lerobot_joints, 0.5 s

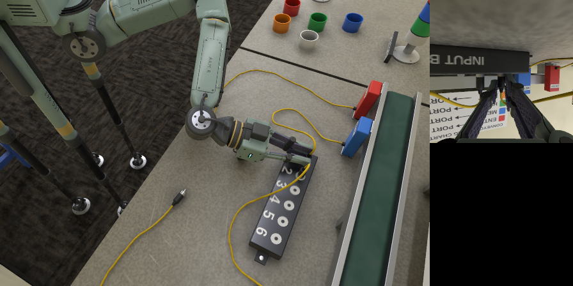R joints -16 109 106 116 157 82 68, 804 -309 59, 96 -15 -23, 15 99 0, 14. Torso joints 570. Camera 633 -666 634, -5 55 -83, 100 6 -1
{"j1.pos": -16.3, "j2.pos": 109.4, "j3.pos": 106.3, "j4.pos": 116.5, "j5.pos": 157.4, "j6.pos": 81.6, "j7.pos": 68.4, "grip.pos": 12, "t1.pos": 570.0}

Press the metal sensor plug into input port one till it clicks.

{"j1.pos": -16.6, "j2.pos": 110.0, "j3.pos": 105.5, "j4.pos": 116.6, "j5.pos": 155.9, "j6.pos": 81.1, "j7.pos": 69.1, "grip.pos": 0, "t1.pos": 569.8}
